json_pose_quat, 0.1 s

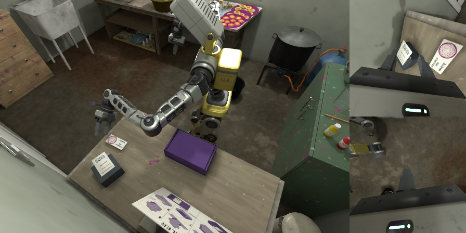R 334 -252 180, 14 14 -98, 99 0 14, 0. L 486 523 176, 9 76 -64, -12 -63 -77, 56. Base. Camera -72 864 969, 22 -56 -80, -95 -31 -5
{"right": {"position": [0.334, -0.252, 0.180], "rotation": [0.002, 0.700, 0.707, 0.100], "gripper": 0.000}, "left": {"position": [0.486, 0.523, 0.176], "rotation": [0.423, -0.903, 0.076, -0.016], "gripper": 0.056}, "base": [0.000, 0.000, 0.000]}

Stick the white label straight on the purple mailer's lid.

{"left": {"position": [0.499, 0.559, 0.174], "rotation": [0.491, -0.869, -0.063, -0.002]}}
